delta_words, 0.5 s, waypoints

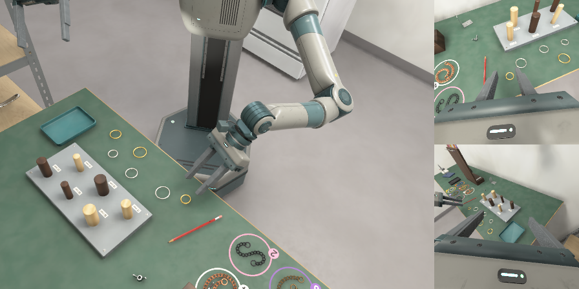R -429 622 848, 15 59 -80, -95 30 4, 128. L 28 836 535, -58 74 -35, -54 -2 84, 50. Camera 923, 8 77 63, 99 -11 0

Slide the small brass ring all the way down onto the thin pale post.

R right 1 tipaway 0 L left 21 down 29 near 2 tipnear 1 ccw 2 tipright 1
